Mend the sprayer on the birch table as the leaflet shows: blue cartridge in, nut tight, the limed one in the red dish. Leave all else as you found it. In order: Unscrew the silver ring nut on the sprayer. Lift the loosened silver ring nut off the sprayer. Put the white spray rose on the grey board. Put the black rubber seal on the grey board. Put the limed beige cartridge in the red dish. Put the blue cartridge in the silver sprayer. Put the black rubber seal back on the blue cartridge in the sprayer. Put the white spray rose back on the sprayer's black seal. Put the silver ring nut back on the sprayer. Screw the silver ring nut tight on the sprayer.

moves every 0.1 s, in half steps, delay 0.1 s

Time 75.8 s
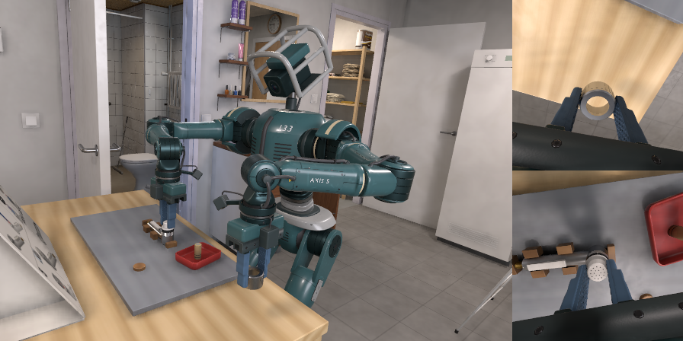C513 R446603477500600500571500429025e421546548 L506596404500600500571500570043e576546429

L470498535
L450496560
R500498500 L437496575
R500480500 L430496585
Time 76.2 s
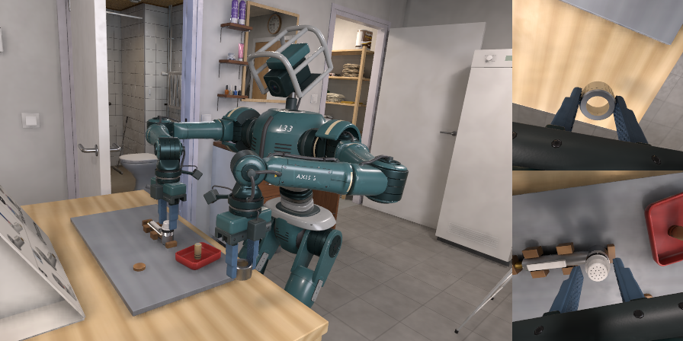C513 R446603477500600500571500429042e421546548 L498596413501600500571500570043e573546428

R498458503 L429496586
R479442517 L430494585
R455440531500500500540 L429494586
R431454548500500500540 L429496586e429494512
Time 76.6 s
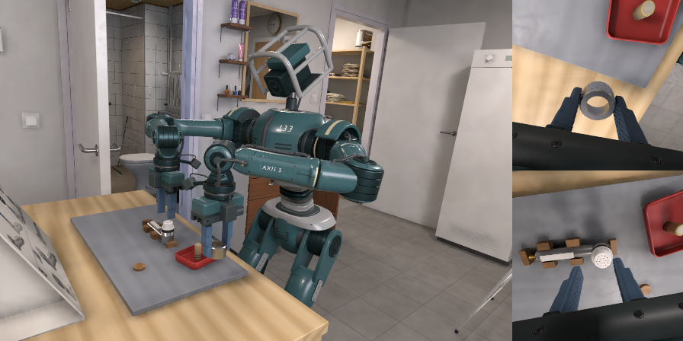C513 R443594479500600500571500429043e421542549 L483595431500600500571500570043e560547429

R417470557500500500540 L430496588
R410480562500500500540 L430494585
R410482562500500500540 L430494585
R412482563502500501536 L429496586
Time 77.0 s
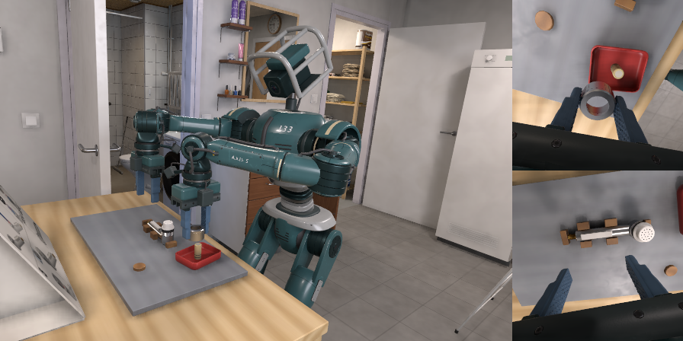C513 R426588491500600499571500429078e415539563 L469594449501600500571499570043e544546433

R409480563 L429496586
R410480562 L432496586e421492545
R410480562 L433498585e425492550
R410482562500500500500 L443510572e437500547
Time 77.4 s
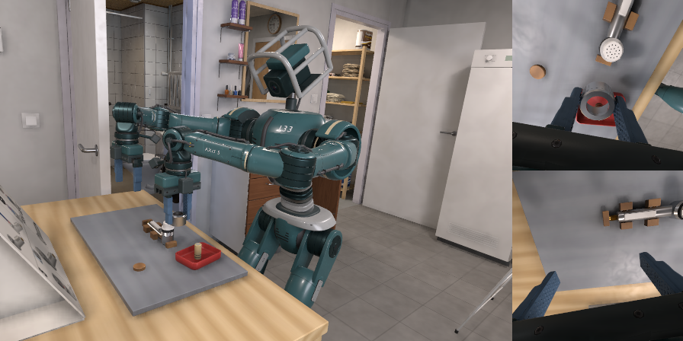C513 R407583504500600500571500429110e412539577 L454593468501600500571499570043e527545441

R414484560 L455524554e455508538
R431486548e499490530 L476536527
R451488533 L493536509
R475494519 L500524500
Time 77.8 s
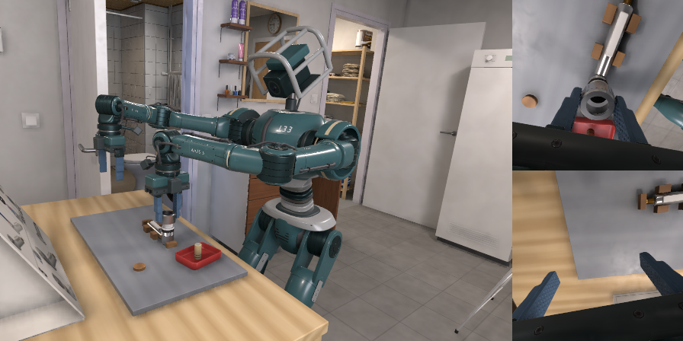C513 R391580515500600500571500429110e411538586 L446598477500600500571500570043e516546449

R492500507
R500500500
hold
hold
L500502500
